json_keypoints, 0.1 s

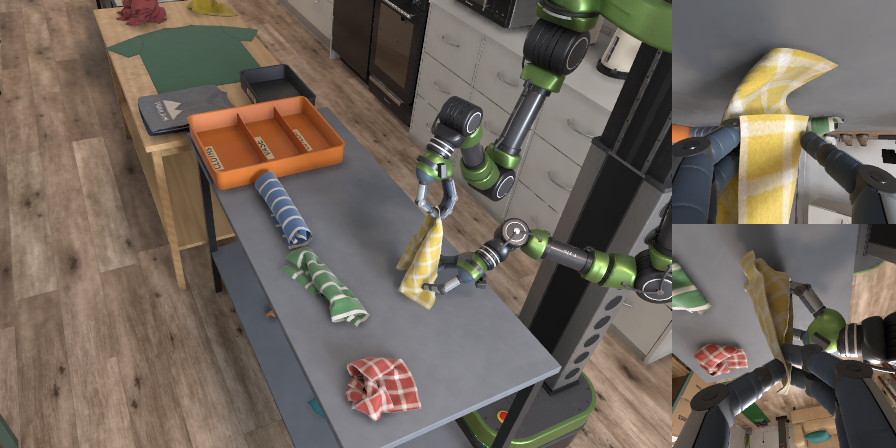R 477 -53 262, 0 37 -93, -99 11 5, 0, tips 0 -3 141, 12 4 143, -12 6 144. L 484 -20 71, 68 -45 -58, 56 83 0, 29, tips 0 23 146, 12 -22 146, -12 -22 147. Base. Camera 1146 742 1083, -34 -67 -65, -91 41 5
{"right": {"points": [477.6, -97.5, 373.2, 487.1, -54.1, 261.3, 467.2, -51.9, 262.2], "thumb": [0.0, -2.7, 140.6], "index": [11.5, 3.8, 143.4], "middle": [-11.5, 5.6, 144.0]}, "left": {"points": [402.5, 34.6, 139.6, 497.7, 0.3, 70.7, 470.5, -40.3, 70.6], "thumb": [0.0, 23.5, 145.6], "index": [11.5, -22.4, 146.2], "middle": [-11.5, -22.4, 147.0]}, "base": [0.0, 0.0, 0.000]}

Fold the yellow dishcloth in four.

{"right": {"points": [477.5, -97.3, 373.3, 487.0, -53.9, 261.4, 467.1, -51.7, 262.4], "thumb": [0.0, 16.2, 128.6], "index": [11.5, -11.0, 135.5], "middle": [-11.5, -12.4, 134.9]}, "left": {"points": [402.5, 34.5, 139.3, 494.8, -4.0, 70.3, 473.3, -36.1, 70.2], "thumb": [0.0, 14.5, 142.6], "index": [11.5, -16.4, 144.7], "middle": [-11.5, -14.4, 144.5]}}
